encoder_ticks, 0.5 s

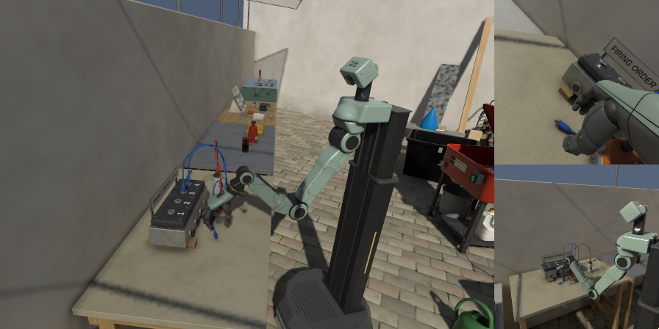R joints -2 26 108 -4 -98 5, 685 22 76, -1 0 -100, 100 -9 -1, 59, tips 19 17 149, 31 94 150, 8 97 150, -13 49 80. Torso joints 593. Base. Camera 887 1122 870, -26 -88 -40, -96 27 4
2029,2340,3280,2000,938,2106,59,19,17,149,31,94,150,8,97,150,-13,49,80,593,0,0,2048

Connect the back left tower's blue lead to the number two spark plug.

2037,2344,3267,2011,953,2094,28,19,32,149,31,80,150,8,79,150,-13,48,79,593,0,0,2048
